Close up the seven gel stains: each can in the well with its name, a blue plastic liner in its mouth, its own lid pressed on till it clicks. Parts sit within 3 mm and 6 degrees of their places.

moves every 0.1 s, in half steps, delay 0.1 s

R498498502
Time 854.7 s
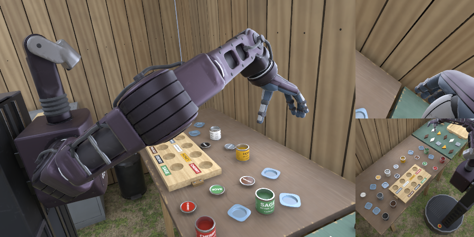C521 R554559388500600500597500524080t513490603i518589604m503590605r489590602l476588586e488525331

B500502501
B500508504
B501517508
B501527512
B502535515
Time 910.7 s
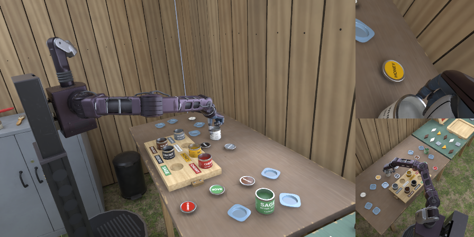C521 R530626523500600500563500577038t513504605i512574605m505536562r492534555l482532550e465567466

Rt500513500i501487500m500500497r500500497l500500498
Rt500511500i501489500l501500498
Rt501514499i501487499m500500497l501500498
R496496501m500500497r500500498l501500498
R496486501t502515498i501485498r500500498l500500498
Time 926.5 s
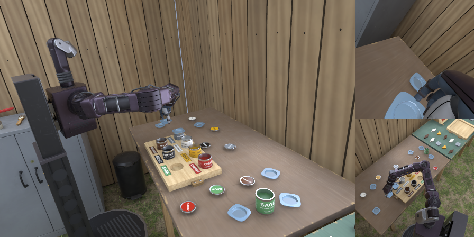C521 R468614540500600501454499589037t512505604i513574605m505537560r492534554l482533549e461561458

R487500387498510500500
R486500389498510502500
R488500391498512502500
R488502400498510500500
R490502412498508500500
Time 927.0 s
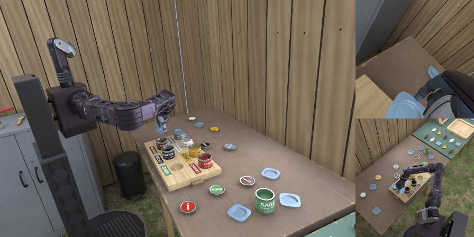C521 R465614512500600500462500593037t512505604i513574605m505537560r492534554l482533549e444566434

R493508437498506500500
R496514462t501502500i499498500
R499512485
R499506496500500502500
R500500500
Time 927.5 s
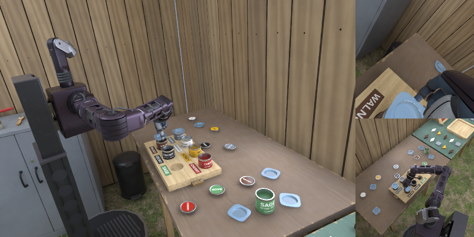C521 R464616503500600500465500594037t513505604i512574605m505537560r492534554l482533549e437568428

hold
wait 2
R499500504
hold
R499502504
hold
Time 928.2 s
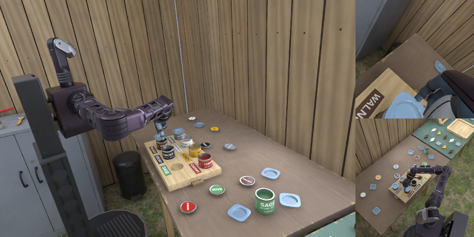C521 R464616503500600500465500594037t513505604i512574605m505537560r492534554l482533549e437568428

R500500502
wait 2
R500504500t499502500i501498500
R502512500
R500520500
R500520502
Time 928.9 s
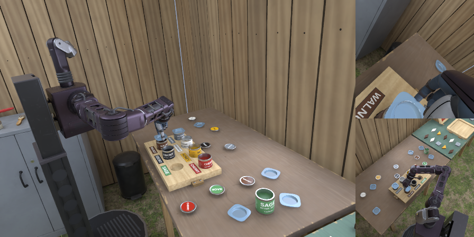C521 R464618503500600500465500594037t513505604i513574605m505537560r492534554l482533549e438568428

R498516502t500501500i500499500
R500510502t501499500i500501500
Rt501496500i500503500
Rt500494500i499505500
R498500502i500505500m500500501r500500501l500500501
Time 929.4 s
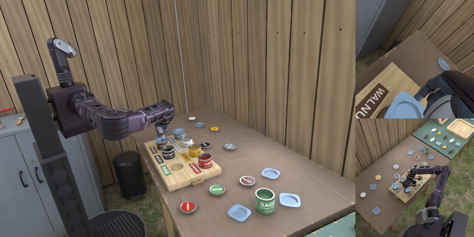C521 R464621503500600500465500594041t513503604i513576605m505537560r492534554l482533549e438568429

Ri500503500m500500502
hold
Rr500500501
R500496502i500499500m500500501
R500486502
R499474504i500500501
